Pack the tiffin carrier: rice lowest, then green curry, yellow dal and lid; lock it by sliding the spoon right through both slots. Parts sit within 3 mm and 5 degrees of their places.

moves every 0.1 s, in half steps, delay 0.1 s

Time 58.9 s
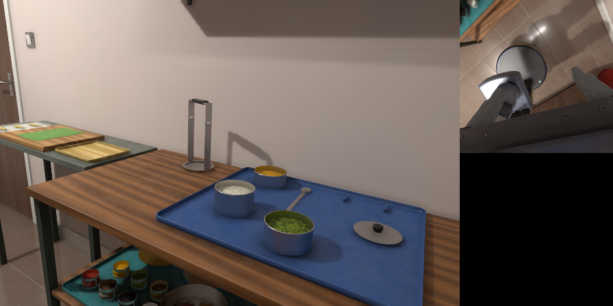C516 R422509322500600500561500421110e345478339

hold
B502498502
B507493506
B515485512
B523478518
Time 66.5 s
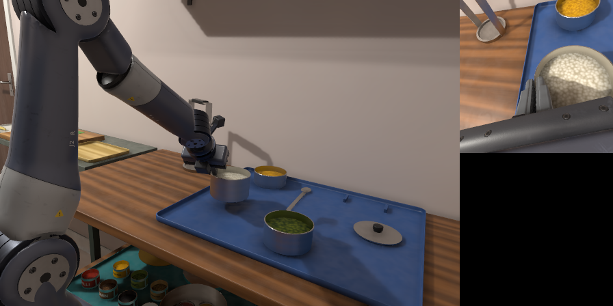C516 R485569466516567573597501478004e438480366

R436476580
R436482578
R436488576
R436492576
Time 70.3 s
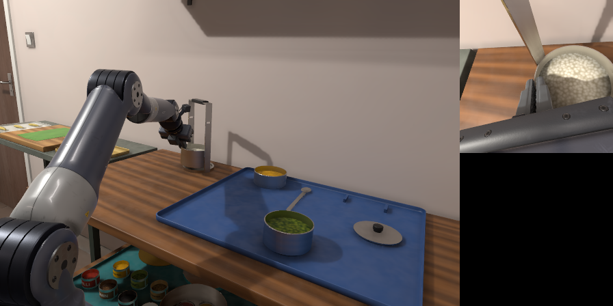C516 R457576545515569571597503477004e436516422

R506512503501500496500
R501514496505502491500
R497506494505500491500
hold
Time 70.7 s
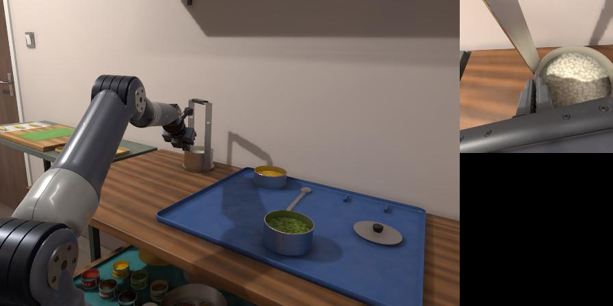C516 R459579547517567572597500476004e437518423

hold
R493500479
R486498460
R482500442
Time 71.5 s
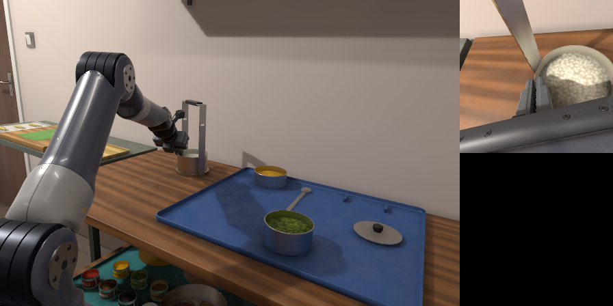C516 R454579533518566573597499477004e434506414

R479498436
R479498436
R481498436
R481498434
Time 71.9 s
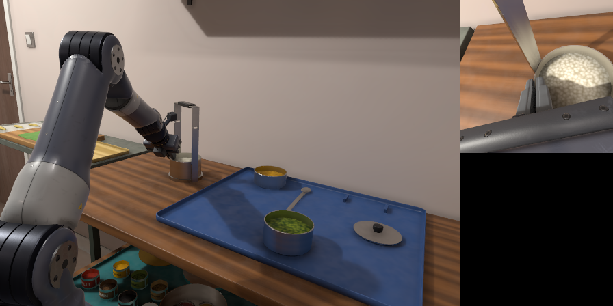C516 R448580518518566573597499477004e431495402

R481498438
R482498446
R486498458
R495498477
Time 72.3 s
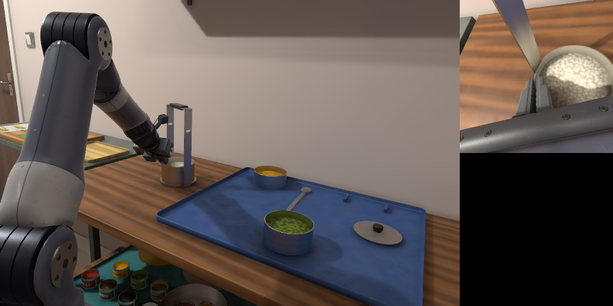C516 R445580506518566572597499476004e429491396

hold
R502498498
hold
R500496498
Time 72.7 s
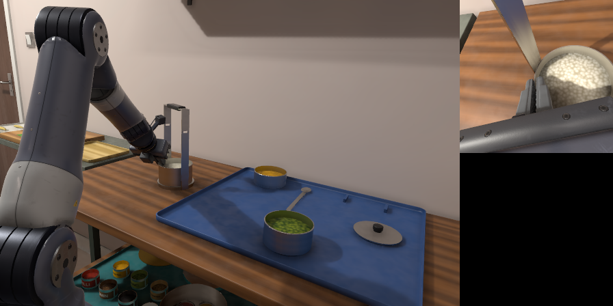C516 R444580504518567572597499477004e429490394

hold
hold
R502496498
hold
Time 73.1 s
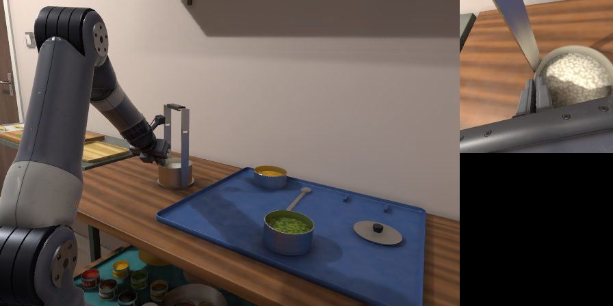C516 R444580504518567572597499477004e429490394

hold
R500496498
hold
R500496498500500498518
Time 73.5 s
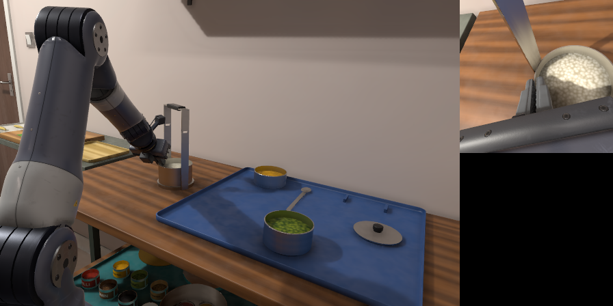C516 R444580504518567572597499477004e429490394

R502498498500500500500
hold
hold
hold
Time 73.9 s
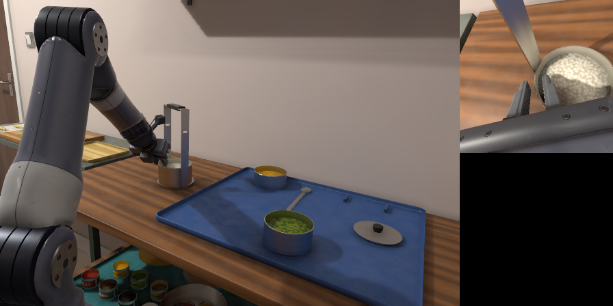C516 R444579504518567572597499477022e429490394

R500484498
R499462496
R490456489
R475466479
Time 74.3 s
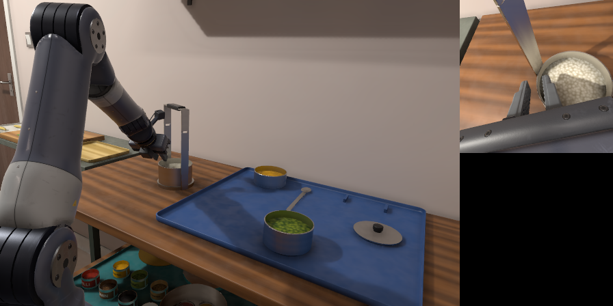C516 R443574503518567572597499477022e428488390

R459476467
R446484457502500500505
R452490458500502500500
R469494466500504500500
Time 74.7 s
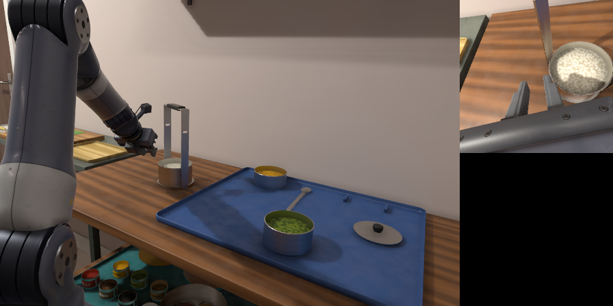C516 R433570496519566573597499476027e425485384

R502498469500512502500
R533500463500524502500
R565500446500540500500
R589502427500554500500
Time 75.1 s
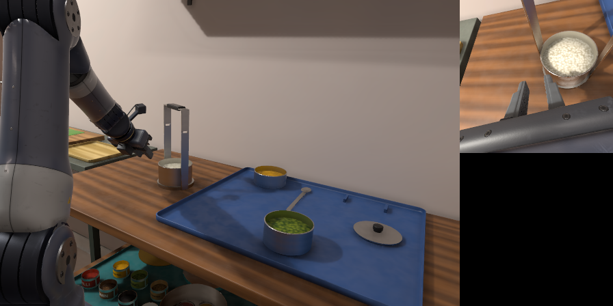C516 R439570486532566568591499458027e424483377

R599502415500562500500
R605502411500568500500
R604502409500568500500
R602504407498566500500
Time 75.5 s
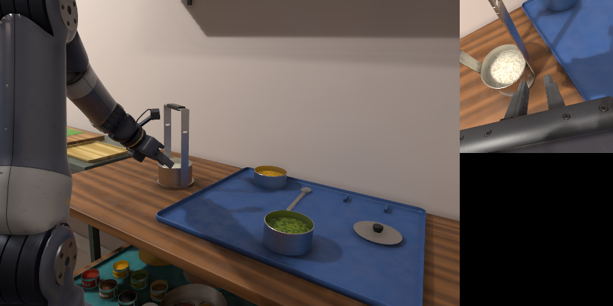C516 R458570470557566550566500425027e425481373

R602504405498568500500
R598504406500568498500
R596504406500568498500
R596504404498568500500
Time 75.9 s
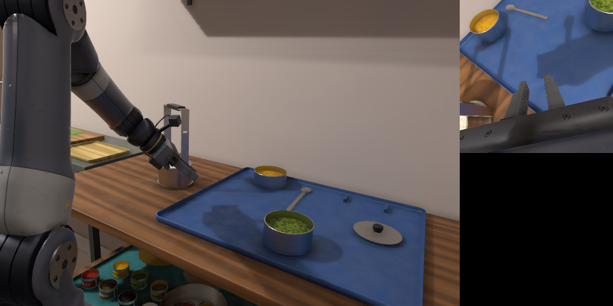C516 R480571449574566516521501402027e428481373

R596504404498568500500
R594504404500568500500
R592504404500568500500
R589504403500568500500
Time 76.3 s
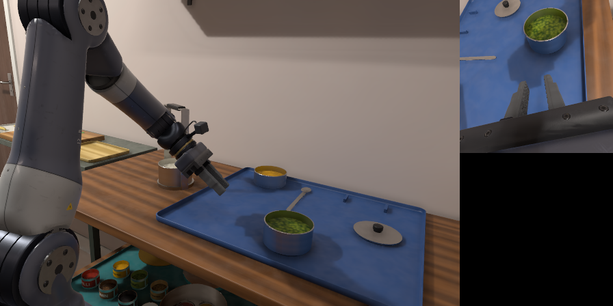C516 R500572428572566478470501405027e435483377

R584504407498564500500
R577504416498560500500
R565504430500552500500
R545502449500536500500
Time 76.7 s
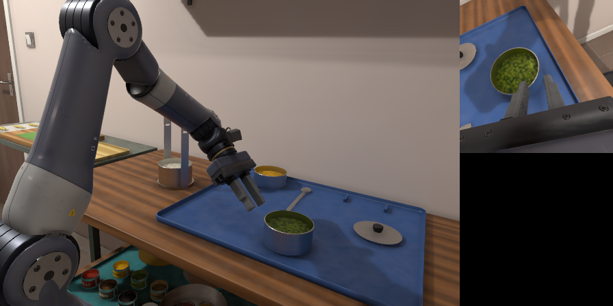C516 R518573409554566448430501428027e446486381

R526500470500520500500
R510500488500508500500
hold
hold
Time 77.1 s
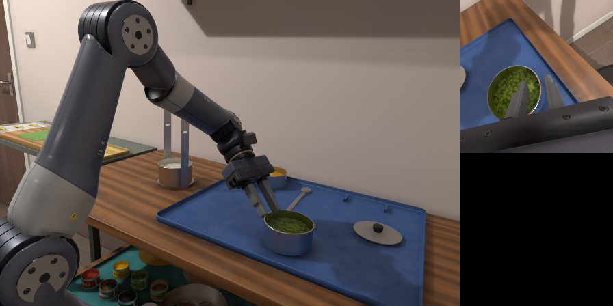C516 R523573404546567441421501439027e452488382

hold
hold
R498500500
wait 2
R500502498
R507514489
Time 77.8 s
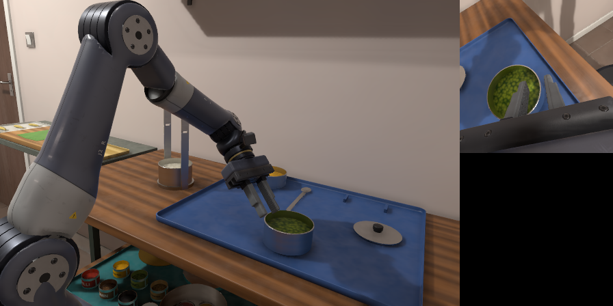C516 R522573404546566441421501438027e452489383

R512524482
R512530482
R508528487
R507526491
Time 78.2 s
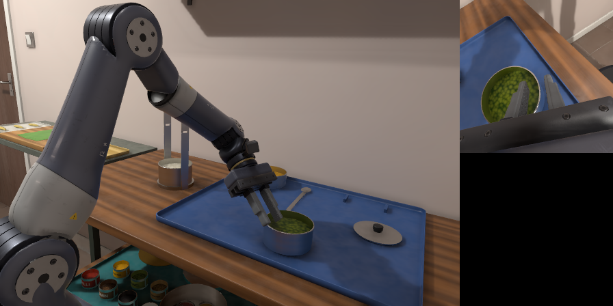C516 R524579401546566441421500438027e455490384

R503522494
R501512496
hold
hold
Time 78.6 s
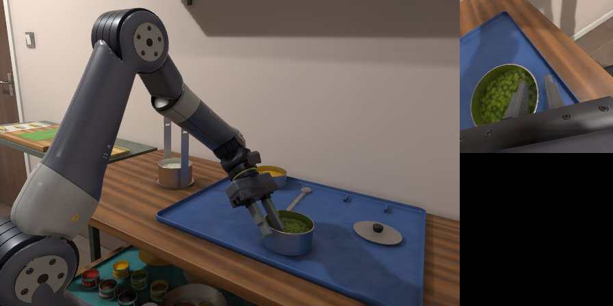C516 R525583400546566441421501438027e456491385

R498498498500500500473
hold
hold
hold
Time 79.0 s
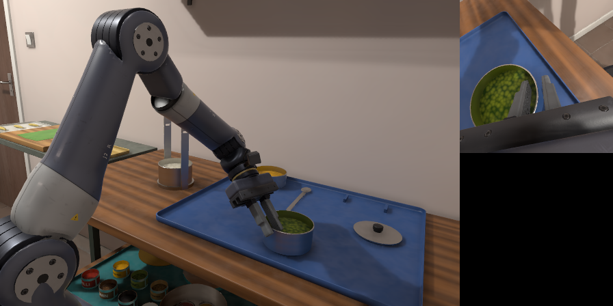C516 R525583400546566441421500438011e456491384

hold
hold
hold
hold
R500480500
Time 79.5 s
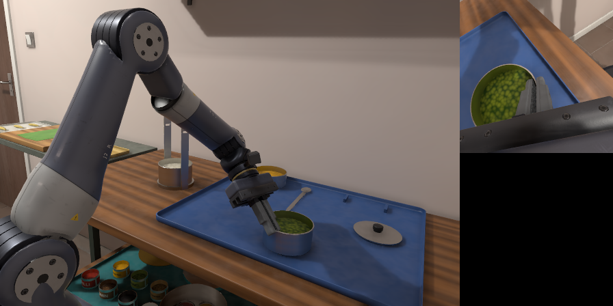C516 R525583400546566441421500438004e456491384

R494462503
R475452512502494500500
R452452521502488498500
R432460532500484498500
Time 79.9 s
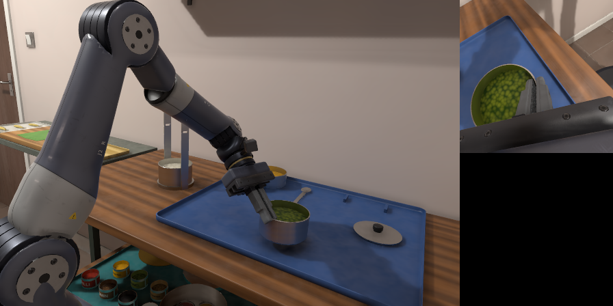C516 R521575402548567443423500436004e452488382

R417472540500482498500
R409480543500480498500
R405484544500478500500
R405488544502478500500
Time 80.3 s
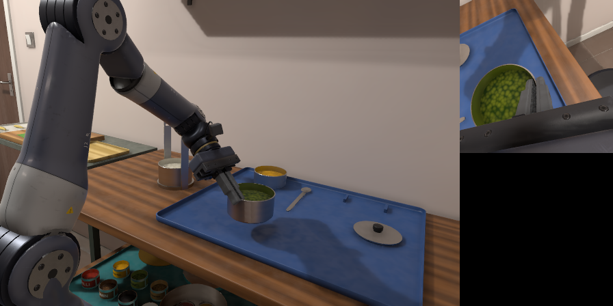C516 R500569412557566452436500424004e438483377

R407492543502478500500
R405492544500478500500
R405490546500480498500
R406492548502480498500
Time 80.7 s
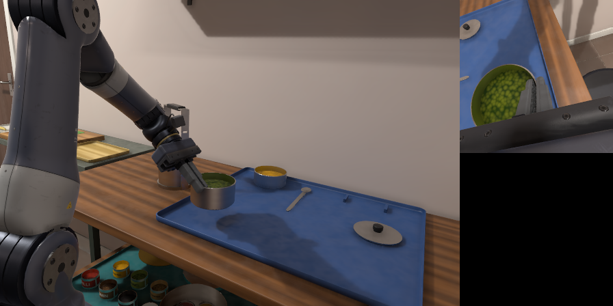C516 R479567422565566462449500414004e430482376

R408492549502478500500
R410490553500478500500
R414492561500478500500
R418492566502478500500
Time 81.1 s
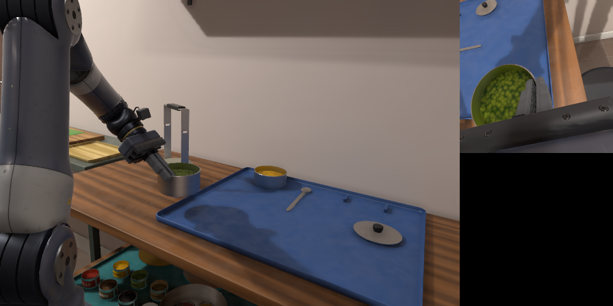C516 R461566433570566472463500407004e425482377

R423492571502478500500
R428492577502480500500
R433492582502480500500
R441490585502480500500
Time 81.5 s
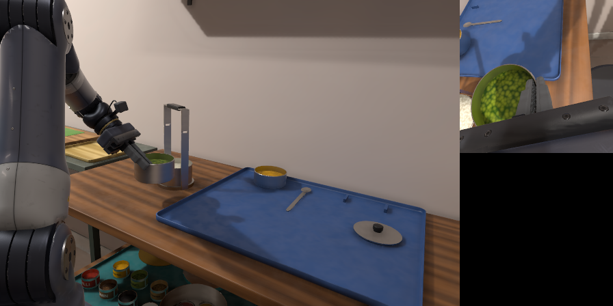C516 R444564449573566484478500402004e418486384

R449492584500480498500
R461494568500484498500
R474494548502488500500
R487494526
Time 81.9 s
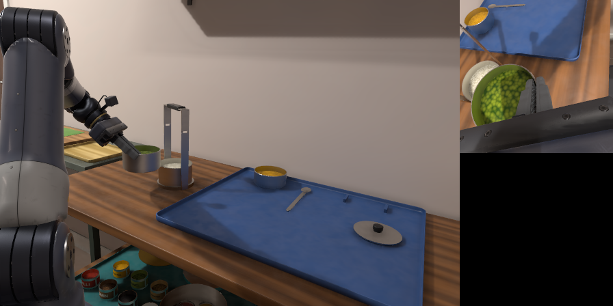C516 R433563466575566494492499400004e412492395

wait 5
R502496498
hold
hold
R502498498
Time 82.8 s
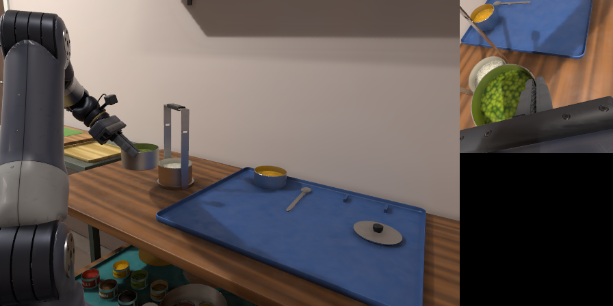C516 R433563467575566494493499400004e412492396

hold
R504496499
R518496512
R534496524502500502500
R547498534501502504500
R554498537501502504500
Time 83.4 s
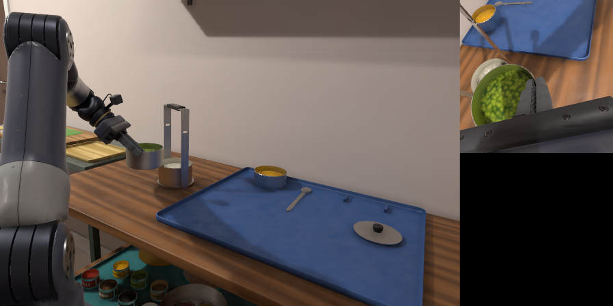C516 R438563471574567494493499400004e414494399

R556498537
R551496533502500502500
R545498530
R538498527
